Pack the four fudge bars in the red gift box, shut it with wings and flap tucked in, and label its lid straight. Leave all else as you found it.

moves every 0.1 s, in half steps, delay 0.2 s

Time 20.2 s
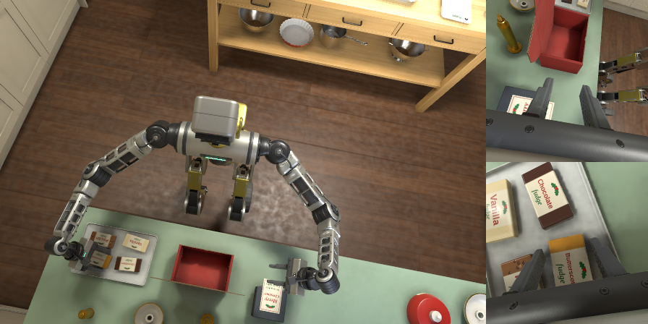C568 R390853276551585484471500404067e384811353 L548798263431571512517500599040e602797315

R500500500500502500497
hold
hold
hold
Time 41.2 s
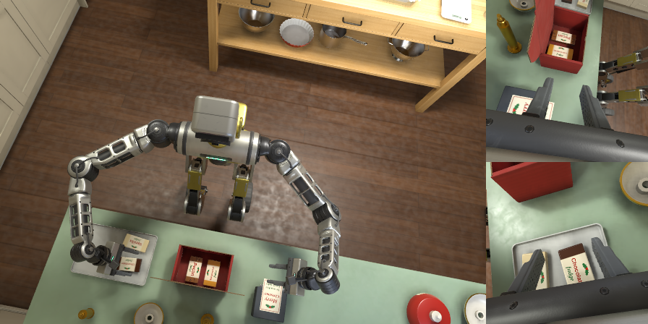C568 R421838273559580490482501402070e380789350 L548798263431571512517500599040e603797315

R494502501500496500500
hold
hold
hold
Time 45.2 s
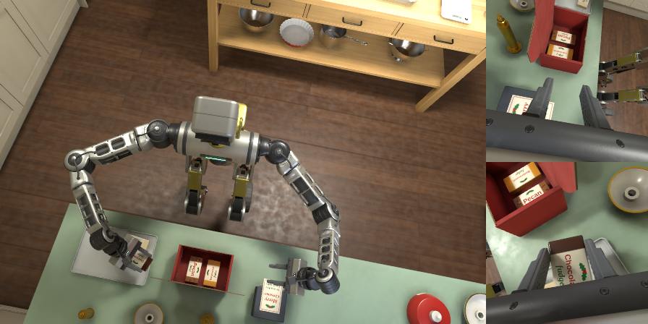C568 R437831273550580467445500416052e377785356 L548798263431571512517500599040e603797315

R537488501501536498500
R539488501502538500500e508484480
R539488501500538500500e514482472
R545490498500538500500
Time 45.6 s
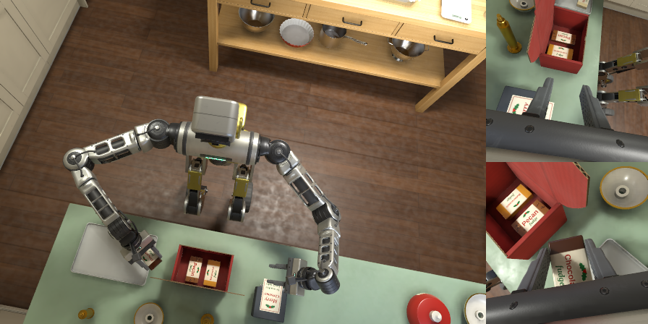C568 R445828273540580454424500435052e378782353 L548798263431571512517500599040e603797315

R550494492502538500500
R558496486500538500500
R568500482500538500500
R577504478500538500500
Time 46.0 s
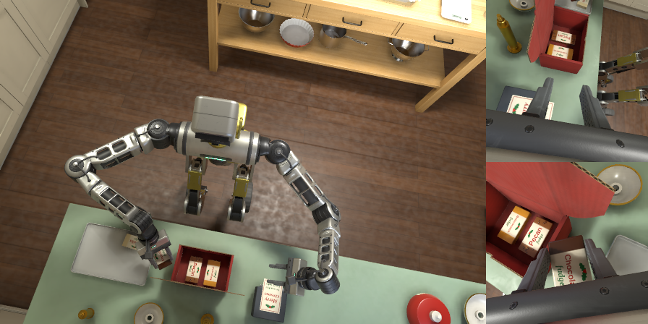C568 R454826273527580446410500455052e382780346 L548798263431571512517500599040e603797315

R584506472500538500500
R589508469500538500500e606496417
R591508468500536498500
R591508468500536498500
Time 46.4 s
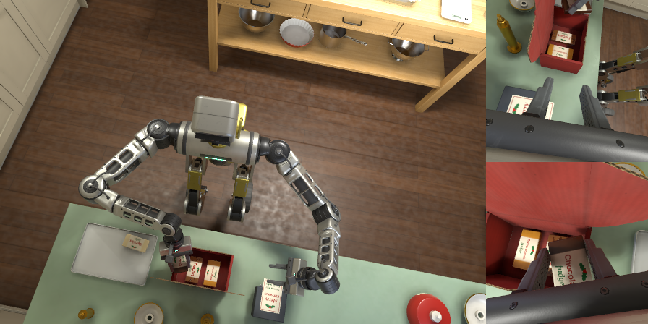C568 R471827268510580441402499483052e398781327 L548798263431571512517500599040e603797315

R585508470500534500500
R567506478500524500500
R544504487500516500500
R519500493
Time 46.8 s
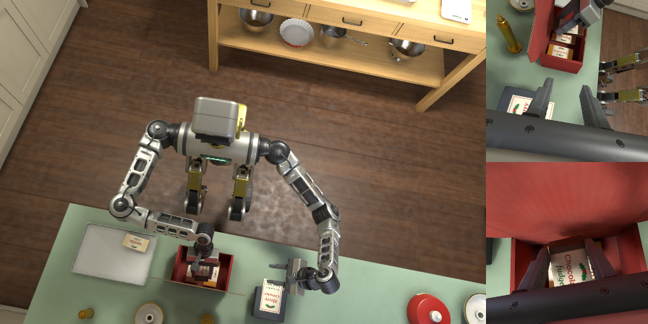C568 R490829260493580440401500510052e425781313 L548798263431571512517500599040e603797315

R506500499
hold
hold
R500510500
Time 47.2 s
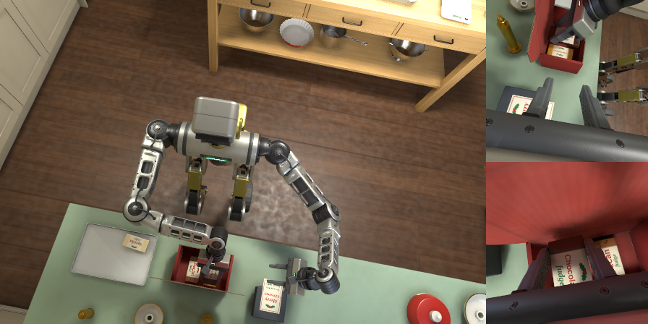C568 R496829258489580441402500518052e433782311 L548798263431571512517500599040e603797315

R500524498
R499546496
R499562494
R499564496
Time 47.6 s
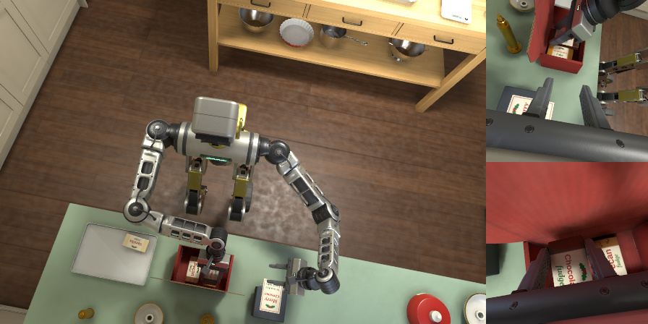C568 R496835258489580441402500517052e434785311 L548798263431571512517500599040e603798315

R500558498
R500544498
R498528500
R498514500
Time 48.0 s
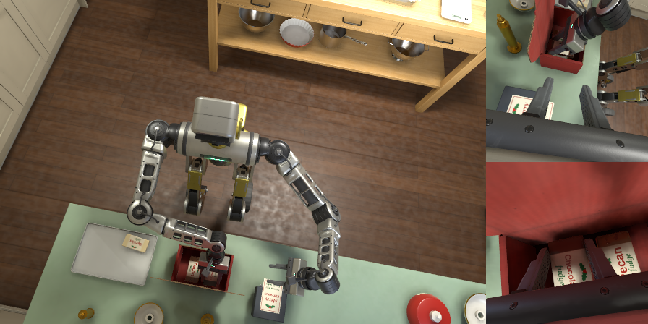C568 R496848257489580441402500517052e435791312 L548798263431571512517500599040e603798315

R500504500
hold
hold
R500500500500500500509
hold
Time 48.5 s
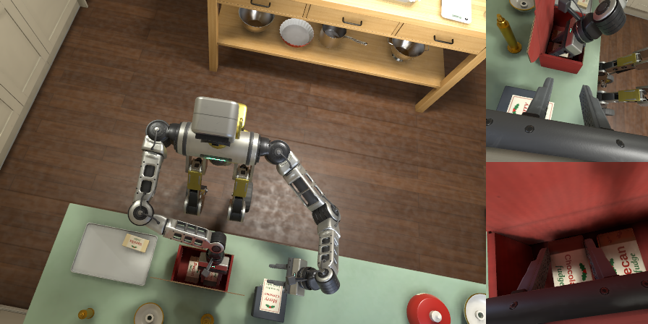C568 R496849257489580441402500517052e434792312 L548798263431571512517500599040e603797315

hold
hold
R500492500
R500478502
R501452506e494470499
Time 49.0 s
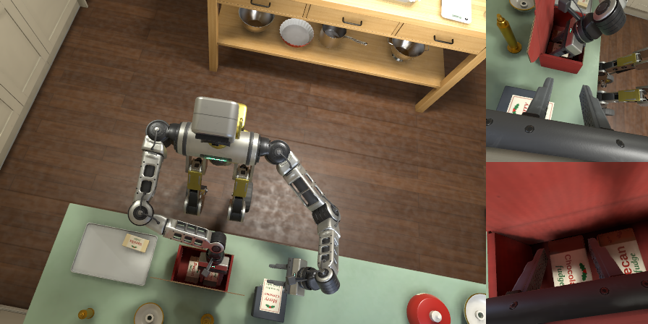C568 R496849257489580441402500517061e434792312 L548798263431571512517500599040e603798315

R502424508e495452497
R491412512500498500500
R471416517502490500500
R445436521500482500505
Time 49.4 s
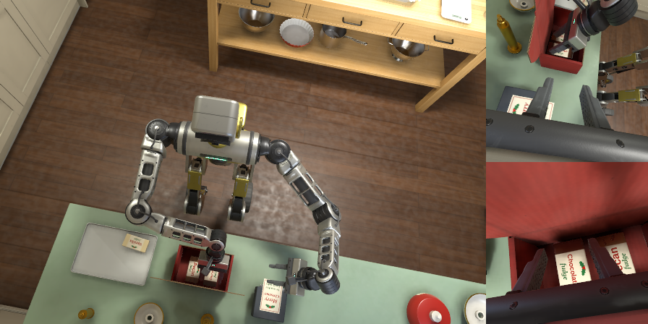C568 R496839258490580440401500517061e434786311 L548798263431571512517500599040e603797315

R423470529500474500500
R408492530500470500500
R405498531500468500500
R407502532502466500504
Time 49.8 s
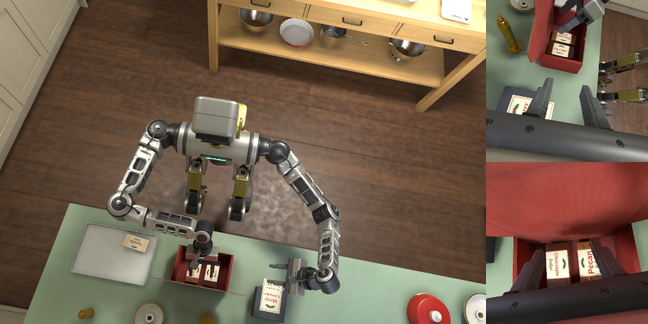C568 R485826263497580440400500504066e417779316 L548798263431571512517500599040e603797315

R411504533502466500500e399502586
R415504530500466500500e411496593
R423508531500464500500
R433510528500464500500
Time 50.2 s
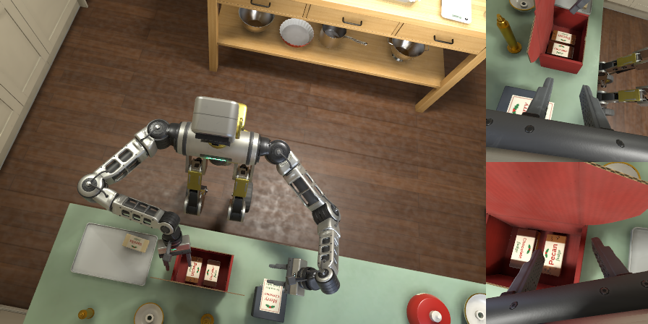C568 R462825271515580442403500475070e387780338 L548797263431571512517500599040e603797315

R442510524500466500500
R450516524500464502500
R457520525500464502500
R458520524500464502500
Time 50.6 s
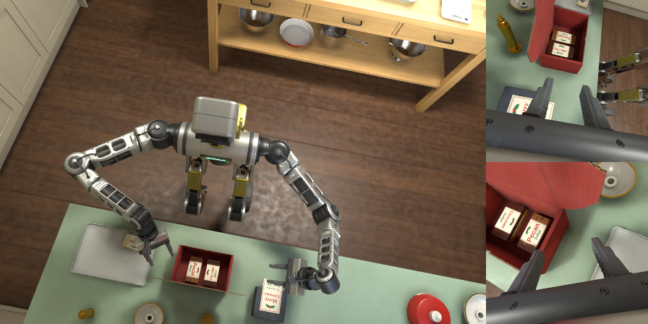C568 R448828278530580448413500450070e377782356 L548798263431571512517500599040e603797315

R458518524500464500500
R460518524500464500500
R460518524500464502500
R458518524500462502500
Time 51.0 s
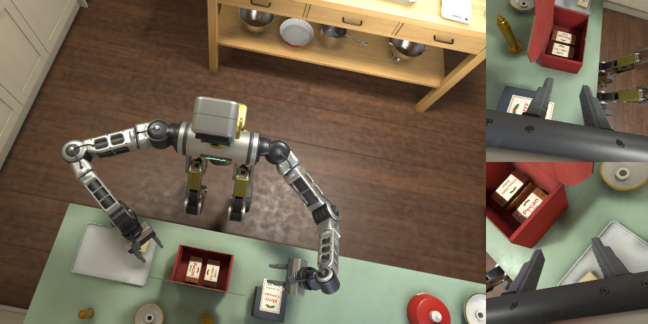C568 R439832283543580458430500429070e373784366 L548798263431571512517500599040e603797315

R458520524500462500500
R461520526500464500500e497498513
R460516524500466500500
R466514520500470500500
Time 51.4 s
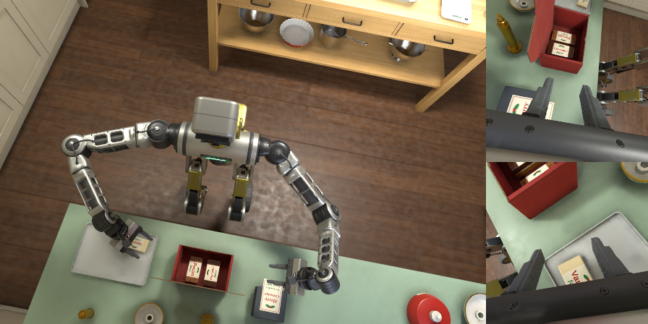C568 R430836289553580471452500412070e372784370 L548798263431571512517500599040e603797315

R477512516500478500500
R487506507498488500500
hold
R500500500
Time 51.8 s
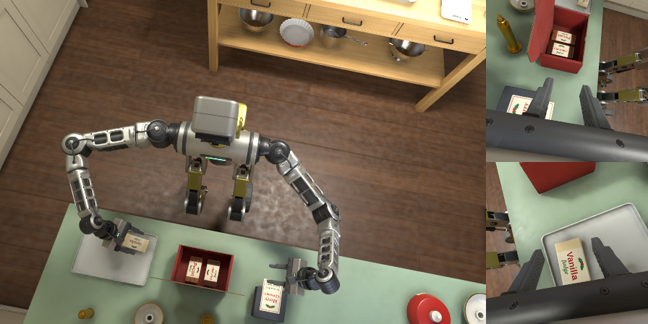C568 R423839293558580482470500405070e372785371 L548798263431571512517500599040e603797315

hold
hold
R506512499500500500497
R510528498500498500500
R513546495502498500497
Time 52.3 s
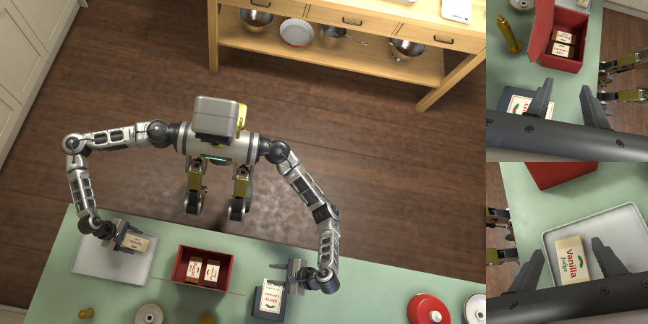C568 R423839293558580482471500404070e372785371 L548798263431571512517500599040e603797315

R513556493500500500497
R509550496500500500497
R504534499
R502518500
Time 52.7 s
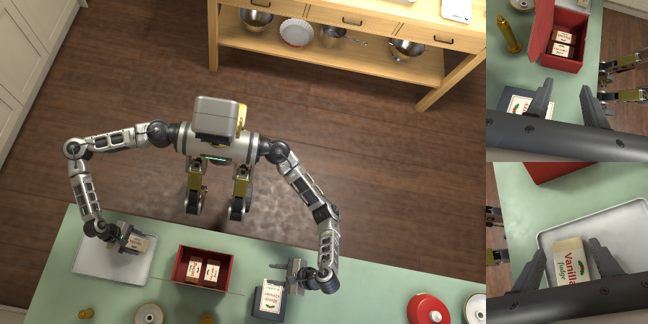C568 R426848292558580483471500404064e373787368 L548798263431571512517500599040e603797315

hold
hold
R500498500500500500497
hold
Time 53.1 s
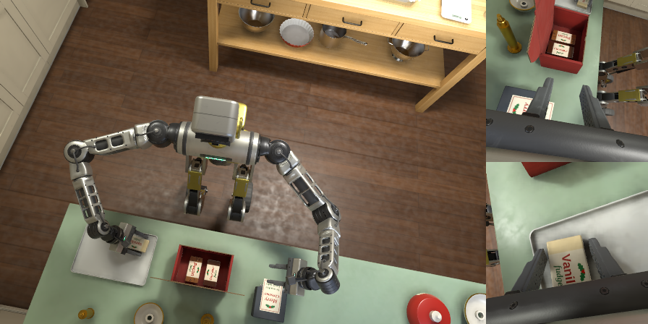C568 R426853291558580483472500404063e373789367 L548798263431571512517500599040e603797315

R500500500500500500497
hold
R500500500500500500497
hold
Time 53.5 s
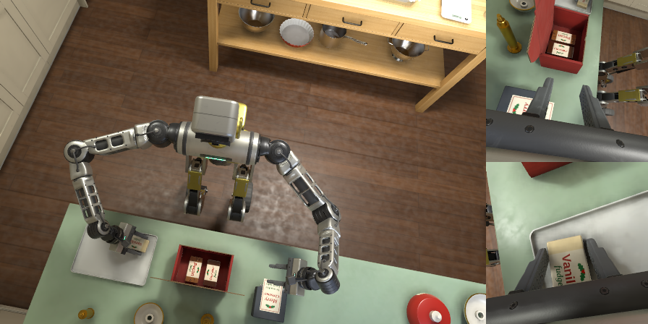C568 R426853291558580483472500404057e373789367 L548798263431571512517500599040e603797315

R500500500500500500497
hold
R500500500500500500497
hold
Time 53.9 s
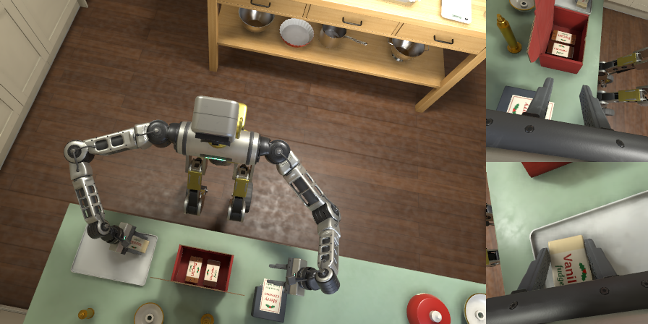C568 R426853291558580483472500404052e373789367 L548798263431571512517500599040e603797315

R500500500500500500497
R500500500500500500497
R500500500500500500497
hold
R500500500500500500497
R500498500
R500484500
R500464500500500500497
R503436497500504500500
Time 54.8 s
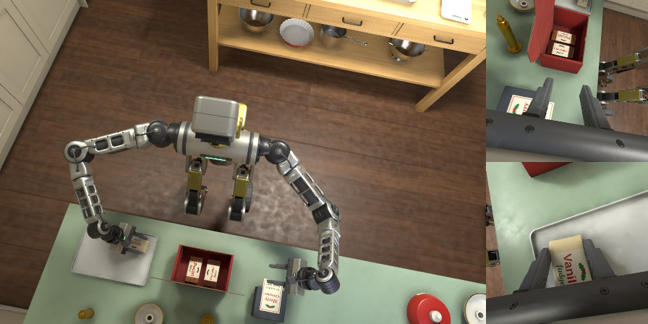C568 R426852292558580483472500404049e373789367 L548798263431571512517500599040e603797315

R511416493500510500500
R522428487500520502500
R532450480500530500500
R538470477500536500500
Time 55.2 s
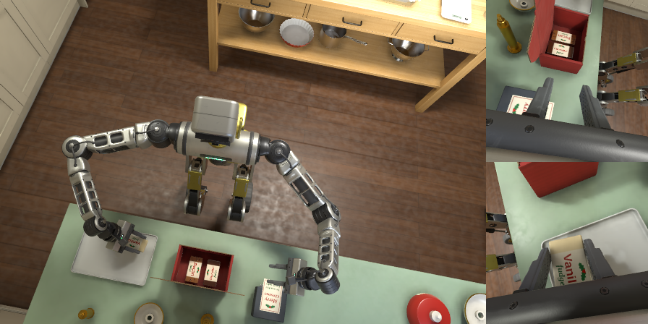C568 R428838290557580480466500406049e373786369 L548798263431571512517500599040e603797315

R537482475500536500500e501484485
R538488477500536500500e506486480
R538486477500536500500
R536486477500536500500
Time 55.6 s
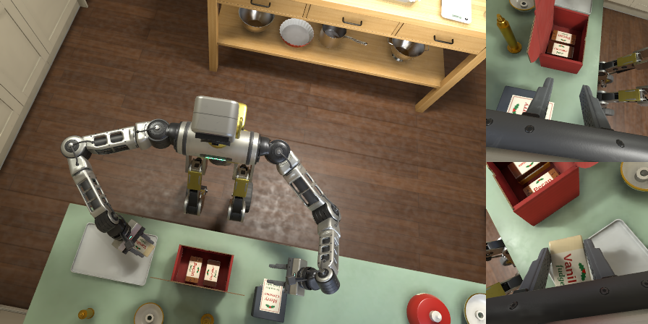C568 R437831285548580464440500420049e373782366 L548798263431571512517500599040e603797315

R536486477500536500500
R536486479500536500500
R536486479500538500500
R536488477500538498500
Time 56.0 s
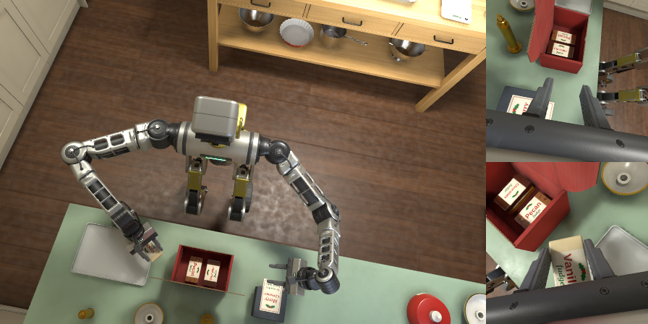C568 R444829280538580453423499436049e375781360 L548798263431571512517500599040e603797315

R538490477500536498500
R542494476500536500500
R545496475500538500500
R549500472500538500500
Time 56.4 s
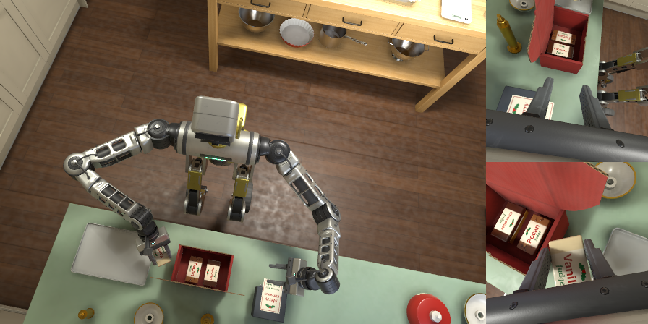C568 R454826274522580444407500463049e382779345 L548798263431571512517500599040e603797315

R553504471500536500500e564494425
R555508473500536498500e572494430
R557508472500536498500
R557510472500534500500
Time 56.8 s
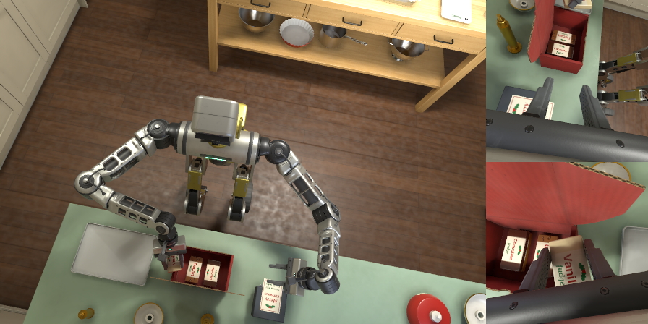C568 R464827269508580440401500487049e392779333 L548798263431571512517500599040e603797315

R554508475500532500500
R541508480500526500500
R526504488500516500500
R511502495
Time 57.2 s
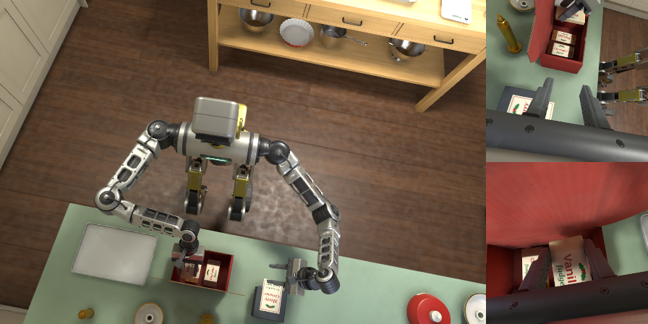C568 R477829262491580440401500514049e413780318 L548798263431571512517500599040e602798315

hold
R500500500500500500500
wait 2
R500510500
R500522498
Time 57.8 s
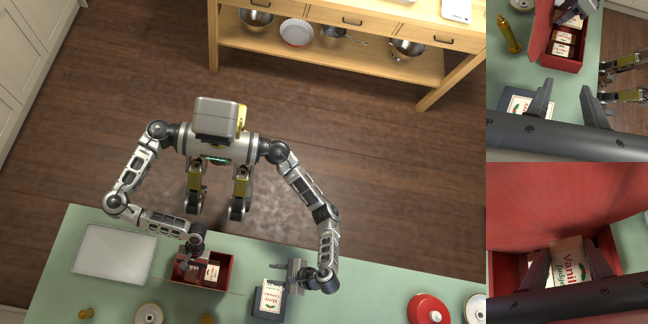C568 R478830262489580441402500517049e416780317 L548798263431571512517500599040e602798315

R499544496
R499562496
R499566496
R499560496
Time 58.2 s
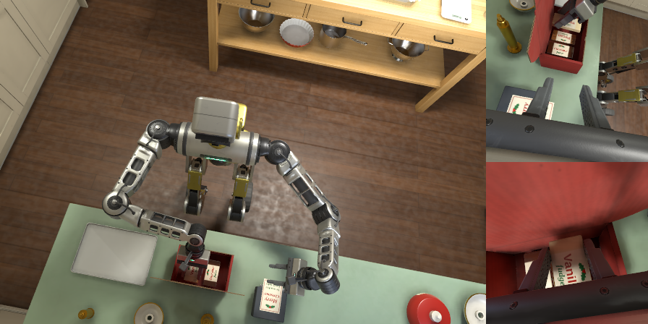C568 R478835261489580441402500517049e416783316 L548798263431571512517500599040e603798315

R500544498
R500528500
R500512500
hold
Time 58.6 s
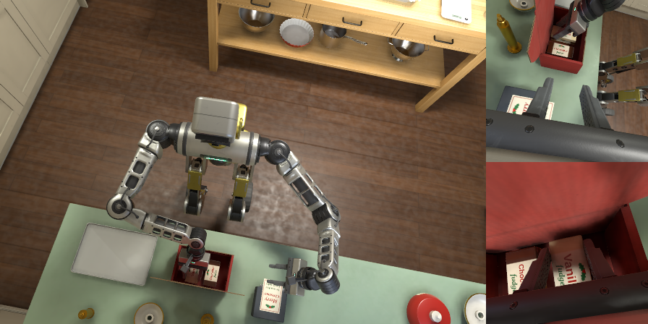C568 R478848260489580441402500517049e417791316 L548798263431571512517500599040e603798315

hold
R500500502500500500512 L488504493e497496497
R500498502 L473510482e491488490
R500482500 L453516468
